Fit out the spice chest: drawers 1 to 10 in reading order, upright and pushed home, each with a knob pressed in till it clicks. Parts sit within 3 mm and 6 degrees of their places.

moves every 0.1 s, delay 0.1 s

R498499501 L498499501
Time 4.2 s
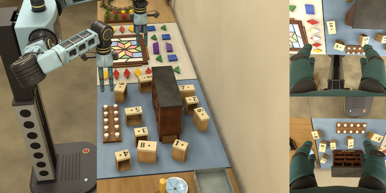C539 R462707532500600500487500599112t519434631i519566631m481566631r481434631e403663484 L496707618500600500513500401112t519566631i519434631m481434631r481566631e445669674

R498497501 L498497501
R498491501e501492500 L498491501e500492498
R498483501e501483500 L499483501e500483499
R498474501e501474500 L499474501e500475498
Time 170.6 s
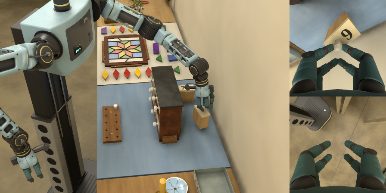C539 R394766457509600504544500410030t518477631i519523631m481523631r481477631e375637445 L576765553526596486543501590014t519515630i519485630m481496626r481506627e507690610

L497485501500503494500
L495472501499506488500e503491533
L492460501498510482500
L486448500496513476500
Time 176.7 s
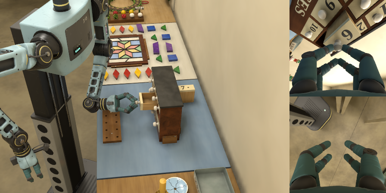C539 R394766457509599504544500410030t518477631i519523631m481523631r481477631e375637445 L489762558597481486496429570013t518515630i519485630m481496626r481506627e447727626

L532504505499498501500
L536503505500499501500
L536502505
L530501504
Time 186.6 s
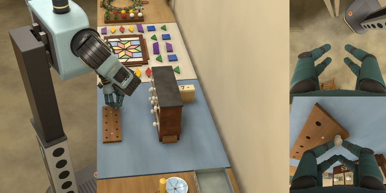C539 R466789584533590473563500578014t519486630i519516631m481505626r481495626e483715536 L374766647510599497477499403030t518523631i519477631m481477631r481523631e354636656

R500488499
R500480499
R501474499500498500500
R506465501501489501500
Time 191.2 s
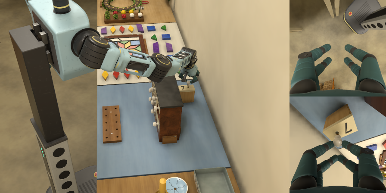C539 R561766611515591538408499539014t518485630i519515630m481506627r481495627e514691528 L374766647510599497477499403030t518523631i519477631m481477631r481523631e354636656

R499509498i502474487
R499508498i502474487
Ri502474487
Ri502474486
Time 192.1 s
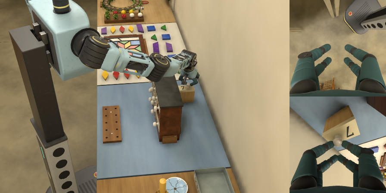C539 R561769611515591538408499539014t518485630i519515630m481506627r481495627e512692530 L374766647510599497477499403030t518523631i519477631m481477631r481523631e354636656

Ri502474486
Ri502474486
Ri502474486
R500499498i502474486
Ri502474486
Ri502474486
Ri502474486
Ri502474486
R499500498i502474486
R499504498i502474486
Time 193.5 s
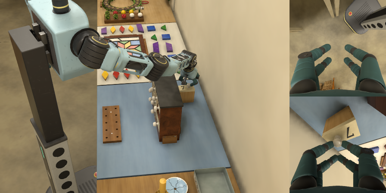C539 R561770611516591538408499539014t518485630i519515630m481506627r481495627e512692532 L373766646510599497477500403030t518523631i519477631m481477631r481523631e354636656

R500513498t501517493i502473486m500485492
Rt501519492i500472486m500484491r500516491
R500510498t501521490i500469483m500481488r500519488
R500505498i500469482m500480487r500520487
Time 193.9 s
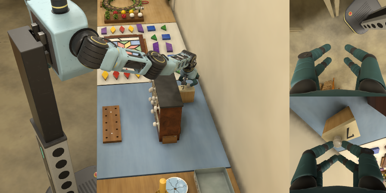C539 R561771611516591538408500539014t518485630i519515630m481505627r481495627e510692534 L373766646510599497477500403030t518523631i519477631m481477631r481523631e354637656

R500498498t501522490
R499488498t501522489i500467481m500479486r500521486e511494484
R499479497
R498479497
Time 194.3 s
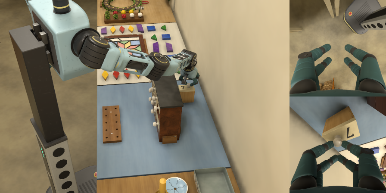C539 R561769611515592537408500539014t519485630i519515630m481505626r481495626e512692532 L374766647509600497477499403030t518523631i519477631m481477631r481523631e354637656

Rm500480487r500520487
hold
hold
hold
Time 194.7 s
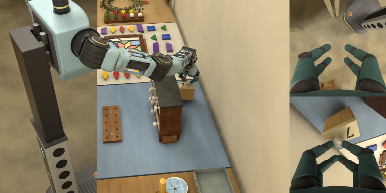C539 R561765611516591537408500539014t519485629i519515630m481505627r481495626e515690528 L374766646510599497477500403030t518523631i519477631m481477631r481523631e354636656

hold
hold
hold
hold
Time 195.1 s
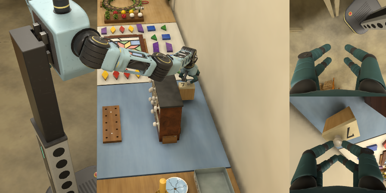C539 R561765611516591537408500539014t519485629i519515630m481505627r481495626e515689528 L374766647510599497477499403030t518523631i519477631m481477631r481523631e354636656

hold
R500492500501502497500
R501482501502504494500
R501463504504505488500t500521490i501467481
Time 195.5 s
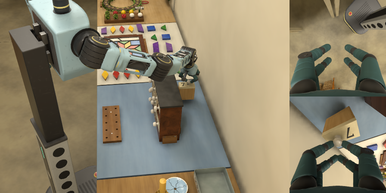C539 R561763611518591538409501540014t519485629i519515630m481505627r481495626e515689527 L374766647510599497477499403030t518523631i519477631m481477631r481523631e354636656

R500447506507505483500
R495434508511504478500
R490428507514502476500
R481426504518501476500i501467480
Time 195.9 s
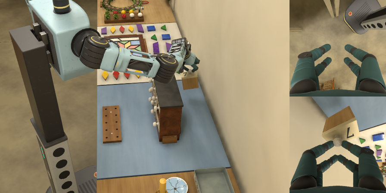C539 R562745614538581544413516546014t519485630i519515630m481505627r481495627e520685519 L374766647510599497477499403030t518523631i519477631m481477631r481523631e354636656

R473428501522501477500i501467480
R463434495526501480500i501467480
R455441489529501482500i502467480
R447450482531501486500i502467480
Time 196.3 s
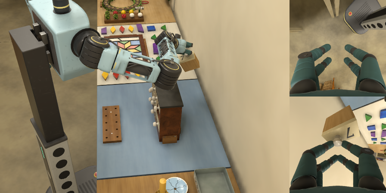C539 R552721614557555561419526553014t519485630i519515630m481505626r481495626e522683506 L374766647510599497477499403030t518523631i519477631m481477631r481523631e354636656

R441461477531502488500t499521490i502467480
R436473472530503492500i502467480e481528471
R433483469529504494500i502467480e478531477
R432493465527505496500i502467480e474533481
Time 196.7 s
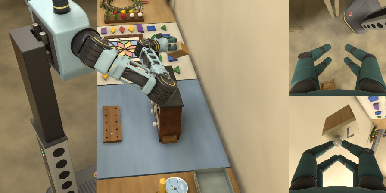C539 R532707607564523573423515562014t518485630i519515630m481505626r481495627e517691494 L374766646510599497477499403030t518523631i519477631m481477631r481523631e354636656

R432501462525506498500i502467480e470536485
R433510459523507499500i502467480e466537488
R434517458521508500500i502467480e463536491
R437523456519510500500i502467480e461535494
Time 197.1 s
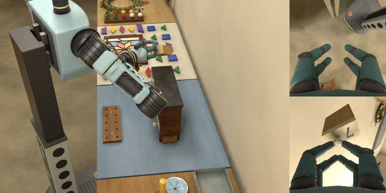C539 R509707594570500572428498570014t518485630i519515630m481505627r481495626e508702488 L374766647510599497477499403030t518523631i519477631m481477631r481523631e354636656

R439528455517511500500i502467480e459533497
R443534454516512500500i502467480e457531498
R446538453515513500500i502467480e454528498
R451543451513515499500i502467480e443526491
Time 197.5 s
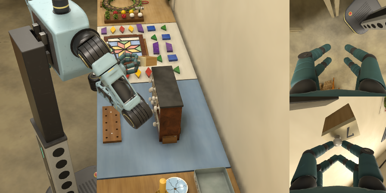C539 R489716579578487561438482576014t518485630i519515630m481505627r481495627e495713486 L374766646510599497477499403030t518523631i519477631m481477631r481523631e355636656

R456546450512517499500i502467480e432522484
R463550449511519498500i502467480e424517481
R470553448511521498500i502467480e422510484
R480555449511522497500i502467480e425505492
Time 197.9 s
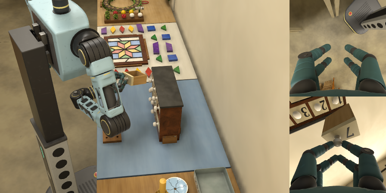C539 R475732562588478542453471583014t518485630i519515630m481505626r481495627e474721481 L374766646510599497477500403030t518523631i519477631m481477631r481523631e354636656

R491556451510524496500i502467480e430502503
R505554455510525495500i502467480e440502515
R517550459510525494500i502467480e452502526
R526542466511523494500i502467480e464503532
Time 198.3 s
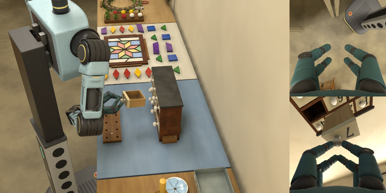C539 R473750545594468513475461589014t518485630i519515630m481505626r481495627e450723481 L373766646510599497477500403030t518523631i519477631m481477631r481523631e354636656

R529533474510519495500i502467480e475503535
R525522483509514496500i502467480e484503529
R518513490507509497500i502467480e492502522
R510506496i502467480e496501512
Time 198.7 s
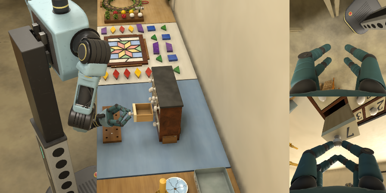C539 R481760536591461489489452587014t518485630i519515630m481505627r481495627e440724492 L373766646510599497477500403030t518523631i519477631m481477631r481523631e354636656

Ri502467480
R502501499i502467480
R501500499501500501500i502467480
Ri502467480
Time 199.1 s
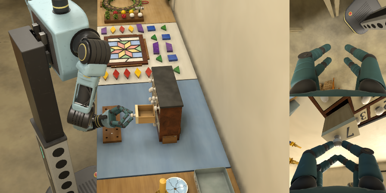C539 R483761536591460486491450586014t518485630i519515630m481505627r481495626e439724495 L373766646510599497477500403030t518523631i519477631m481477631r481523631e354636656

Ri502467480
R502500499i502467480
R506500499498498501500i502467480
R511498498497497502500i502467480e499498488
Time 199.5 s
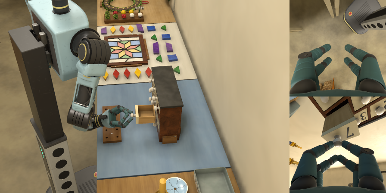C539 R483761536591461486491449586014t518485630i519515630m481505627r481495626e439724495 L373766646510599497477500403030t518523631i519477631m481477631r481523631e354636656

R513498499497497502500i502467480e498497489
R513499499i502467480e497498494
R512500500i502467480e498499499
R512501500500499501500i502467480e498499500
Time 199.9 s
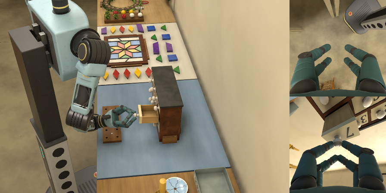C539 R487761535592462490490452587014t518485630i519515630m481505627r481495626e439724492 L373766646510599497477500403030t518523631i519477631m481477631r481523631e354636656

Rt501521491i502467480
R504501500i502467480
Ri502467480
R501500499i502467481m500481488r500519488
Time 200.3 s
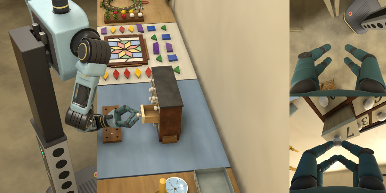C539 R490761536592463491490452587014t518485630i519515630m481505627r481495626e438723492 L373766646510599497477500403030t518523631i519477631m481477631r481523631e354636656

Rt500520491i502468481
R502500499i502469482m500482489r500518489
R508501500t500519491i502469482
R516502501i502469482
R526503502500499501500i502469482r500517489
